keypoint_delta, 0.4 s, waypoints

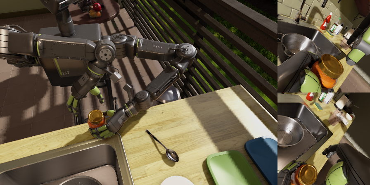R -190 532 435, -1 100 0, -84 -1 -54, 86, tips 15 -4 124, 24 97 126, 6 97 125, -10 40 66, -22 39 60. L -185 640 435, -92 37 15, 17 0 99, 59, tips 15 -10 124, 20 -82 125, 3 -84 125, -13 -86 121, -28 -82 109. Camera 706, 0 73 69, 100 1 0

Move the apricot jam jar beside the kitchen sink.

R500500500496499497503500502t500501500i500501500m500500500r500500500l500500500 L498499500498500486502500516t502458489i500526495m501514497r500507499l501502500
